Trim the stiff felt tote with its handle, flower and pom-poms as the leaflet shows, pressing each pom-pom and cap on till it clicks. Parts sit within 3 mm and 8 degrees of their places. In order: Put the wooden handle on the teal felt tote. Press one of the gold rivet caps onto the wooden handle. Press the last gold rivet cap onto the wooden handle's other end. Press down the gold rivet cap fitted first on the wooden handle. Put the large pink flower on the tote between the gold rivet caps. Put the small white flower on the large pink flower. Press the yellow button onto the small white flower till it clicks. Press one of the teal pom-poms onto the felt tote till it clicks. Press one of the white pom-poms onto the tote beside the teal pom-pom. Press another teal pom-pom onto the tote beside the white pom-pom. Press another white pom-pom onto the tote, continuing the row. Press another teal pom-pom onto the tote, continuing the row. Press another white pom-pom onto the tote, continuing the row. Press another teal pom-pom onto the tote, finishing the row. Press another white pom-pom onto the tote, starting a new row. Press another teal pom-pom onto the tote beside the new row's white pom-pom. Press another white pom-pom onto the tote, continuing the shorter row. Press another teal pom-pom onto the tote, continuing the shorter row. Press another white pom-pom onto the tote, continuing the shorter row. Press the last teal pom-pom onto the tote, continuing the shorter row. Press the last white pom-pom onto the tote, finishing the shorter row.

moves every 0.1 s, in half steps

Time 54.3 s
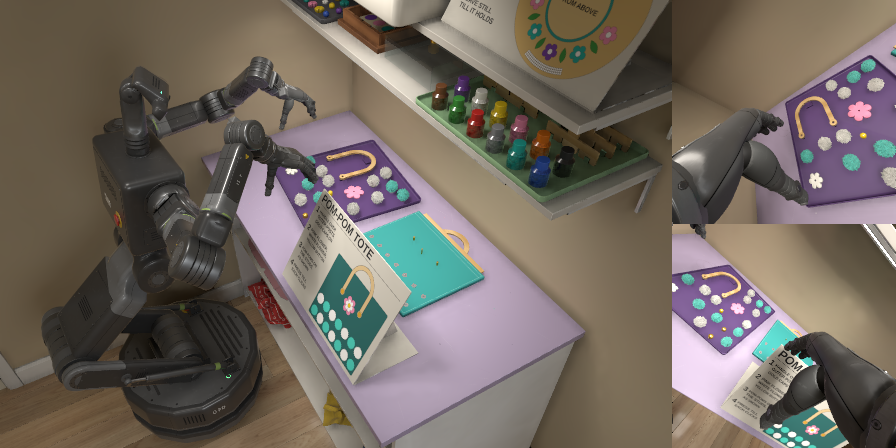C543 R464733538499600501583500556096t515488623i521606624m504606625r487607622l472604602e421720458 L462756647500600500417500444096t515512623i521394624m504394625r487393622l472396602e393756671

R498498502 L498498502
hold
Li501500500r500511501l500502501
Li502500500m501500500r500542494l502524507
Li502500500m502500500r502564467l506554496
Lr503551448l507561468
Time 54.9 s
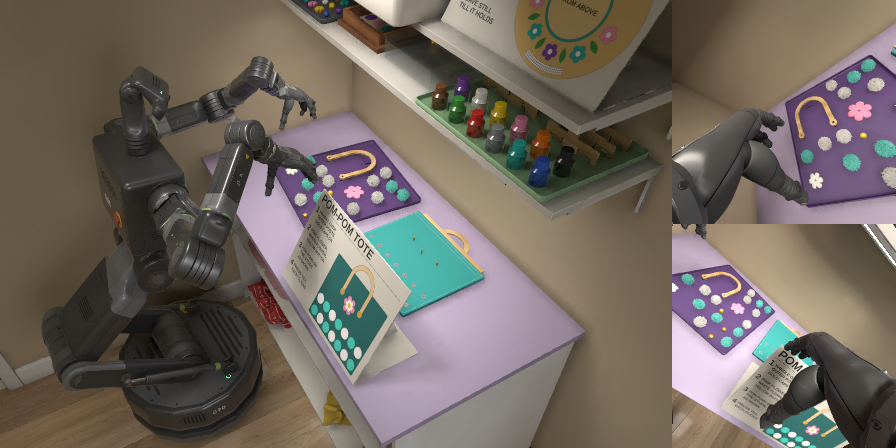C543 R464733539499600501583500556096t515488623i521606624m504606625r487607622l472604602e422719458 L462756647500600500417500444096t515512623i523395624m505394625r488437614l474423609e393756671

Lr502524456l504538454
Lr501504479l502511463
Ll500500484
Li501502501r500499495l501500494
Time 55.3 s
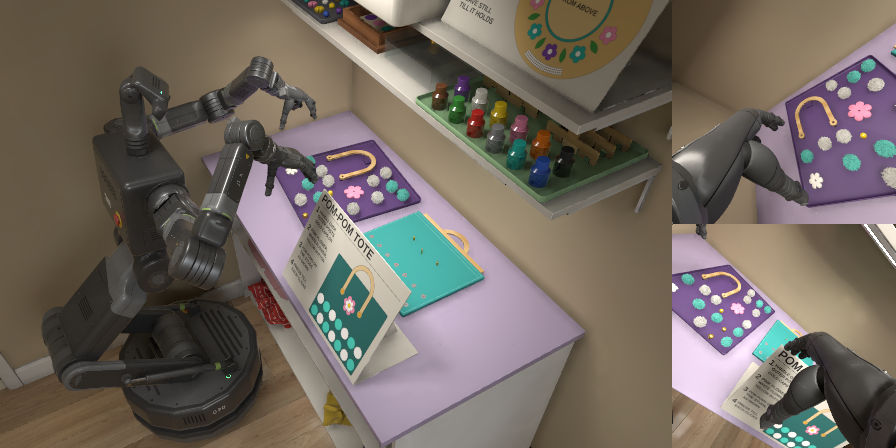C543 R464733539499600501583500556096t515488623i521606624m504606625r487607622l472604602e422719458 L462756647500600500417500444096t515512623i523394624m506394625r490461570l479461562e393756671

L510502502500506500500t500494501i501509501m500506500
L527512506500516500500t500489501i500514501m500512500e494490507
L549522511500526500500t500489501i500512500m500512500e491480512
L566528516500532498500t500488500i500510500m500512500e491474514
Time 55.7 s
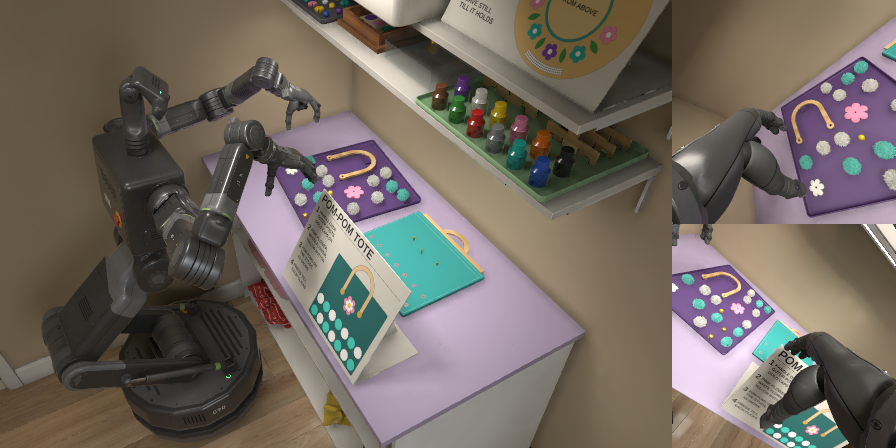C543 R464733538499600501583500556096t515488623i521606624m504606625r487607622l472604602e422719458 L468758648499600500412499453081t515502624i524408626m506404625r490460566l479461559e392754672

L576532519498536498500t500487500i500511500m500512500e497474505
L580534517498540498500t500487500i500512500m500512500e508484492
R496496499 L580532517498540498500t500487500i500511500m500512500
L580534517500540498500t500489500i500512500m500512500
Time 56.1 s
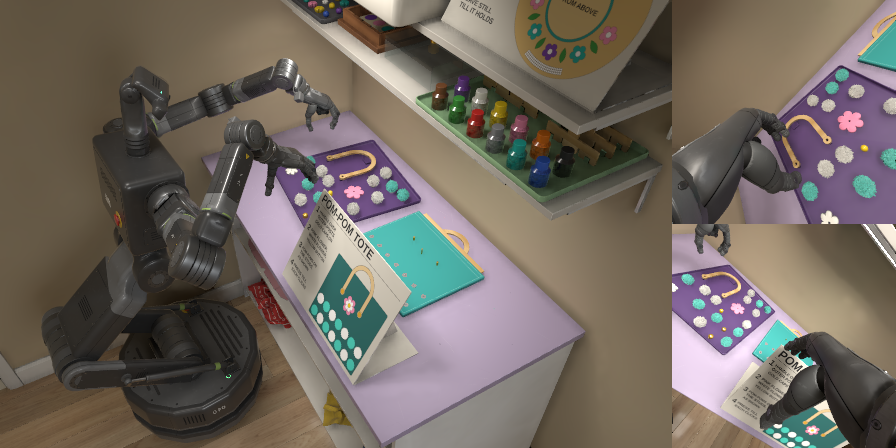C543 R464733539499600500583500556096t515488623i521606624m504606625r487607622l472604602e422720458 L483765651499600500403499476052t515487624i524421626m506419625r490460566l479461559e394751671

L572530516501536496500t500490500i500505500m500512500
L559524513501530496500t500492500i500506500m500505500
L537514510500520498500t500498500m500504500
L517504506t500497500
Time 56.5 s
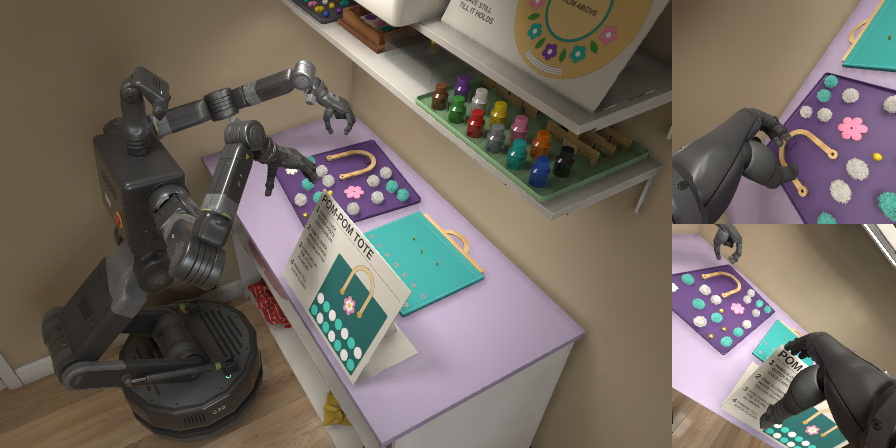C543 R464733538499600501583500556096t515488623i521606624m504606625r487607622l472604602e421720458 L495771654499600500400499497033t515477624i524430626m506429625r490460566l479461559e399750663

Lt500497499i500503499m500504499
Lt501490498i499505499m500506498r500500497l500499498
Lt500499500i500501500m500501500r500500499l500499500
Li500498501m500498501r500500501l500500501
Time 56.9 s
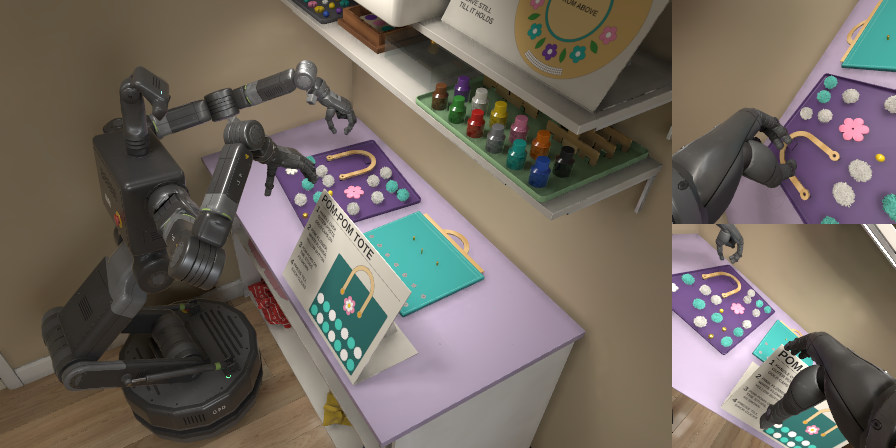C543 R463733538499600501583500556096t515488623i521606624m504606625r487607622l472604602e421720458 L496771654500600500400500498022t516471623i523434625m506434624r490460565l479461558e399750663

hold
L494496501i500498500r500500501
Lt500501500
hold
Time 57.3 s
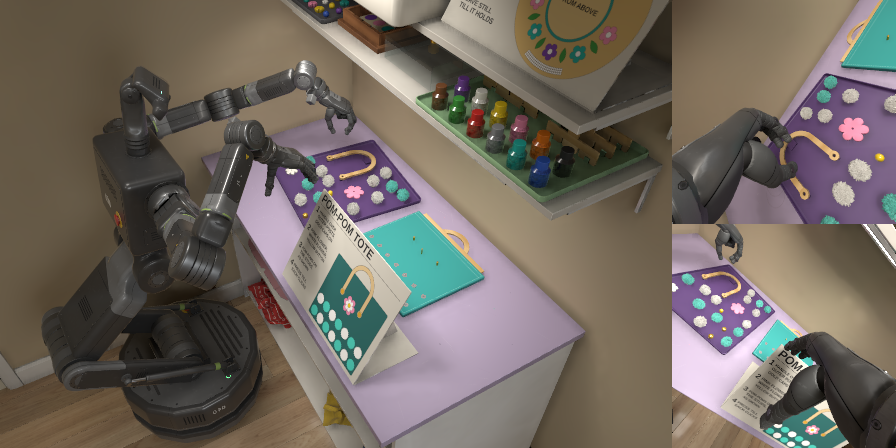C543 R464733538499600501583500556096t515488623i521606624m504606625r487607622l472604602e421720458 L496771654500600500400500498029t515475624i524431626m506431625r490460566l479461560e399750663

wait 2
L496496501
L495496505 B500499499
L492496508 B500498498
L490498510 B501498497
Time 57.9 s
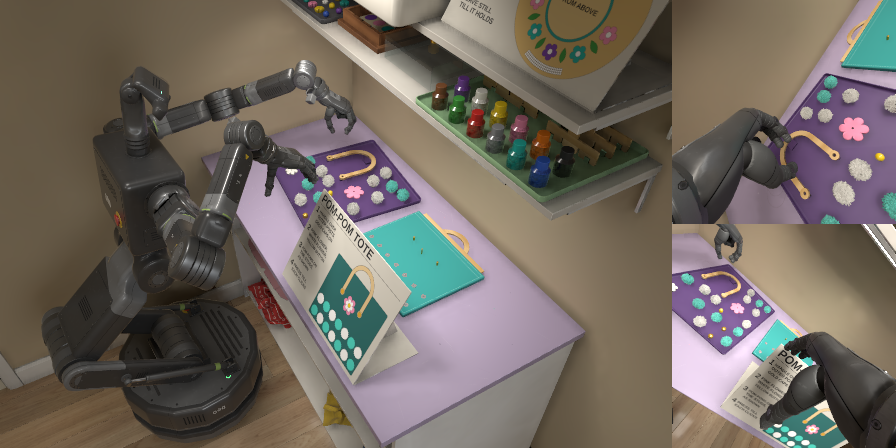C543 R464733538499600500583500556096t515488623i521606624m504606625r487607622l472604602e421720457 L496770654500600500400500498030t515475624i524431625m506431625r490460566l479461560e399750663

L487498512500498500500 B501497496
L484498517 B501496495
L481498521500496500500 B501495495
L479496524 B501494494
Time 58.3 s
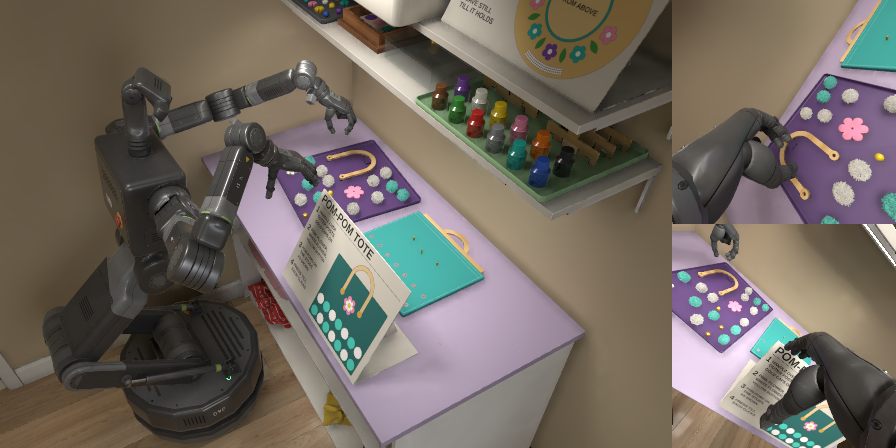C543 R464733535499600501584500554096t515488623i521606624m504606625r487607622l472604602e421720455 L496770654500600500400500498030t515475624i524431625m506431625r490460566l479461560e400751664

L476498528500496500500 B501493493
L476498530 B502493491
L474498532500496500500 B502493491
L471498537500496500500 B502492490
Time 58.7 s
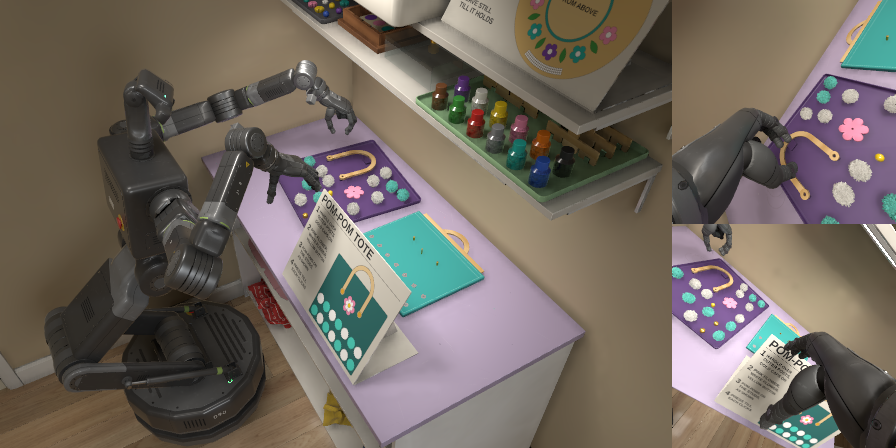C543 R466733530499600501585500552096t515488623i521606624m504606625r487607622l472604602e421720451 L496771654500600500400500498030t515475624i524431625m506431625r490460566l479461560e401753666

L467498539500496500500 B502491489
L465496541500496500500e470504535 B502490488
L463498543500494500500 B502489488
L461496547498494500500 B502488487
